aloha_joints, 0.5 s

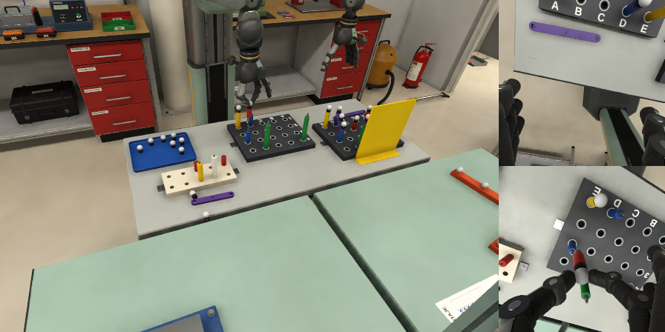R joints 98 33 -109 108 -71 4 53, 486 -131 1029, -2 7 -100, -37 93 7, 11, tips 0 -15 143, 23 78 146, 0 14 145, -23 78 145. L joints 118 61 -130 126 -70 2 -120, 415 318 1052, 0 0 -100, 0 -100 0, 126, tips 0 76 145, 23 -74 147, 0 -74 147, -23 -74 147. Torso joints 870. Base. Camera 1276 -611 1540, -64 40 -65, 50 87 4
[2.066, 1.068, -2.266, 2.194, -1.230, 0.043, -2.091, 1.00, 0.000, 0.076, 0.145, 0.023, -0.074, 0.147, 0.000, -0.074, 0.147, -0.023, -0.074, 0.147, 1.711, 0.578, -1.903, 1.889, -1.233, 0.063, 0.923, 0.09, 0.000, -0.015, 0.143, 0.023, 0.078, 0.146, 0.000, 0.014, 0.145, -0.023, 0.078, 0.145, 0.870, 0.000, 0.000, 0.000]

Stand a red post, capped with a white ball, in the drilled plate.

[2.070, 1.068, -2.265, 2.196, -1.233, 0.047, -2.088, 1.00, 0.000, 0.076, 0.145, 0.023, -0.074, 0.147, 0.000, -0.074, 0.147, -0.023, -0.074, 0.147, 1.599, 0.346, -1.884, 1.804, -1.200, -0.014, 1.070, 0.00, 0.000, 0.017, 0.124, 0.023, 0.078, 0.146, 0.000, -0.032, 0.110, -0.023, 0.078, 0.145, 0.868, 0.000, 0.000, 0.000]
